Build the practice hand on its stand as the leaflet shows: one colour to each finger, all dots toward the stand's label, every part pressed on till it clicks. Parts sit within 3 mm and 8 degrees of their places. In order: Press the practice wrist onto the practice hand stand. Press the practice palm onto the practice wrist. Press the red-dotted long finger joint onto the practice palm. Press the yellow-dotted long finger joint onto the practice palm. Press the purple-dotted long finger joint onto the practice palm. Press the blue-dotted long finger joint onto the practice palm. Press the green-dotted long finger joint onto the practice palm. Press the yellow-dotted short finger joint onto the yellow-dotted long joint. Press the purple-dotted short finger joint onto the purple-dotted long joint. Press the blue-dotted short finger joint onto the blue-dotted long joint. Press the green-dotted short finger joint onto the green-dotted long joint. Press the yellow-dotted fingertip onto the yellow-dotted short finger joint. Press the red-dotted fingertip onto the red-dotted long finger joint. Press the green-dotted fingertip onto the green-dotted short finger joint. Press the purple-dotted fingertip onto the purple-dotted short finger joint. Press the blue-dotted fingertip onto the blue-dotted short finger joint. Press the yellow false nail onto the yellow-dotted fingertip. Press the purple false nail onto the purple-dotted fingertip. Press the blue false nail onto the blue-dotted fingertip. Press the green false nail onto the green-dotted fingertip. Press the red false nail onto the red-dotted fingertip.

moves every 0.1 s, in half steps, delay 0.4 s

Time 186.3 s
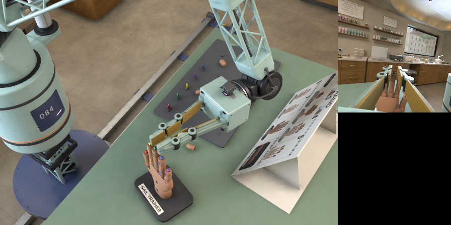C551 R488685376418499443443501582020e503581437

R512480530519484492500
R520494545525478491500
R525504558528476488510
R529512571530478488500
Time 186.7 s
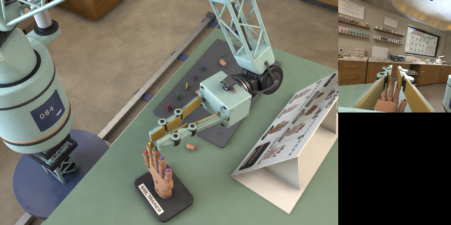C551 R489679377419502442442500581020e499573440

R533518579530478486500
R535522587530478488500
R538526594532478487500
R541532598532478487500
